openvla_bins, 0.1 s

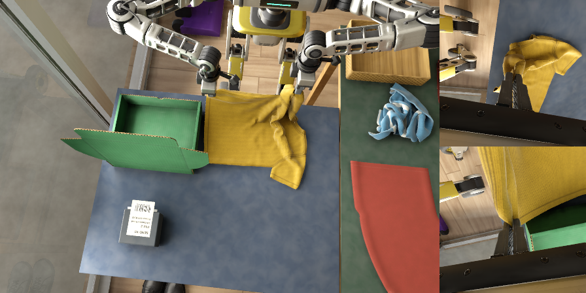R -31 -194 1225, 0 34 94, -10 94 -34, 4. L 262 -190 1135, -2 44 90, -10 89 -44, 4. Base. Camera 1220, 0 -29 -96

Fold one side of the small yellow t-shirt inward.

129 126 134 139 129 127 2 129 127 133 135 128 128 3 128 128 128
